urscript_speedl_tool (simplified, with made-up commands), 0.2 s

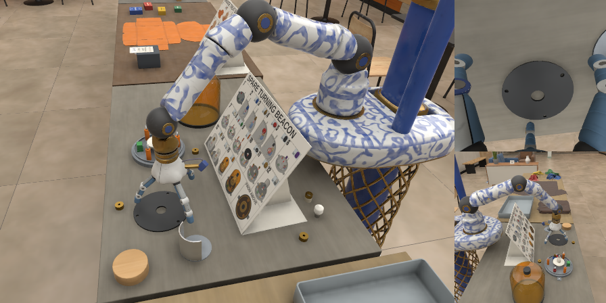R -124 695 692, 5 100 -1, -44 1 -90, 142, tips 0 -99 136, 85 50 136, -85 49 136. Base. Camera 722, 2 60 80, 100 -4 0

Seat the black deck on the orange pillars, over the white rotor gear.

speedl(in_tool([0.032, 0.039, 0.008, 0.01, 0.02, -1.17]), a=5)
rq_move(0)
set_thumb([0.000, 0.000, 0.000])
set_index([0.000, 0.000, 0.000])
set_middle([0.000, 0.000, 0.000])
set_base([0.000, 0.000, 0.00])
